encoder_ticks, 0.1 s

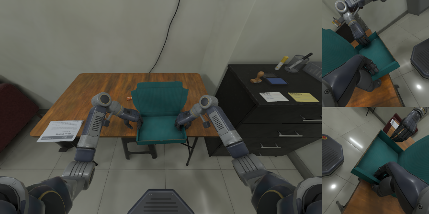R joints 34 41 -53 75 62 -90 -70, 486 -136 21, 1 -10 -100, 0 100 -10, 8, tips 15 38 123, 21 61 124, 4 62 124, -13 62 121, -27 62 109. L joints 32 35 -36 81 59 -101 -68, 471 150 61, -3 -2 -100, -9 100 -2, 22, tips 15 -28 124, 21 -65 125, 4 -66 125, -12 -66 121, -27 -68 109. Torso joints 529. Base. Head 0 48. Camera 108 0 639, 67 0 -74, 0 -100 0
2434,2510,1450,2906,2748,1022,1254,8,15,38,123,21,61,124,4,62,124,-13,62,121,-27,62,109,2410,2450,1644,2972,2723,903,1275,22,15,-28,124,21,-65,125,4,-66,125,-12,-66,121,-27,-68,109,529,0,0,2048,2048,2595

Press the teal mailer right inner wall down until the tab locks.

2421,2518,1439,2902,2724,1020,1279,0,18,61,114,21,51,122,4,56,122,-12,57,120,-27,61,109,2406,2449,1638,2956,2713,909,1273,29,15,-29,124,21,-65,126,3,-79,130,-12,-66,121,-27,-67,109,528,0,0,2048,2047,2595
